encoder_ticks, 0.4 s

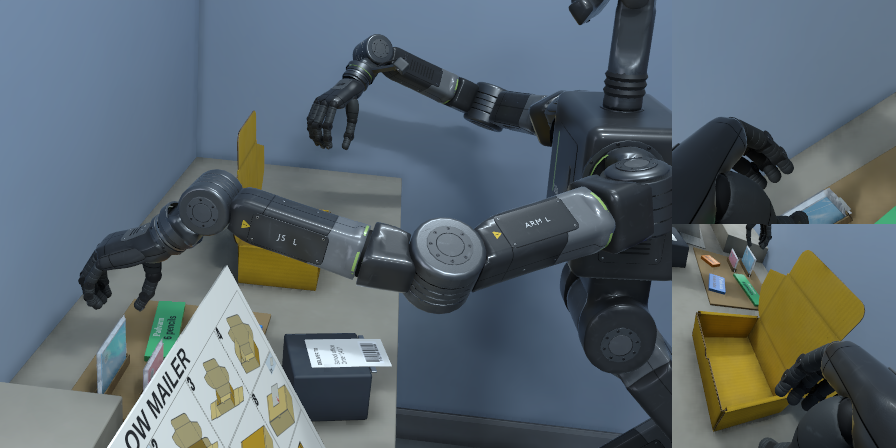R joints 65 67 -41 92 109 -74 -26, 487 -320 1023, -1 24 -97, 66 73 17, 39, tips 15 20 125, 21 74 125, 4 74 125, -12 75 121, -28 77 109. L joints 79 33 -53 46 64 -54 5, 737 323 953, 15 -12 -98, -99 4 -16, 35, tips 15 -22 125, 21 -72 125, 4 -72 125, -13 -72 122, -27 -75 110. Torso joints 263. Base. Camera 404 1346 1502, 4 -93 -37, -99 -7 8
2784,2813,1577,3098,3289,1208,1756,39,15,20,125,21,74,125,4,74,125,-12,75,121,-28,77,109,2942,2421,1446,2576,2773,1430,2107,35,15,-22,125,21,-72,125,4,-72,125,-13,-72,122,-27,-75,110,263,0,0,2048

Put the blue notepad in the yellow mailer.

2785,2809,1577,3095,3288,1209,1755,40,15,20,125,21,74,125,4,74,125,-12,76,121,-28,78,109,2943,2418,1446,2571,2774,1431,2105,36,15,-22,125,21,-73,125,4,-73,125,-13,-73,122,-27,-75,110,263,0,0,2048
